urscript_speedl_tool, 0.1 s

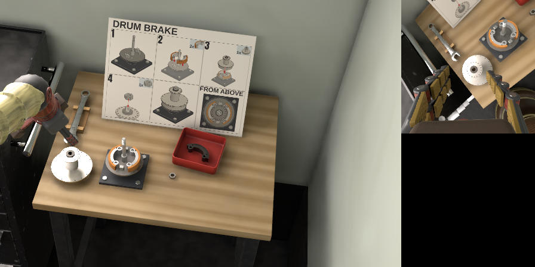R -261 1239 1082, 10 89 44, 69 26 -68, 69. Base. Camera 1447, 5 75 66, 100 -7 0

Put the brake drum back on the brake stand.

speedl(in_tool([-0.084, 0.039, 0.178, 0.15, 0.23, -1.43]), a=5)
rq_move(110)
set_base([0.000, 0.000, 0.00])
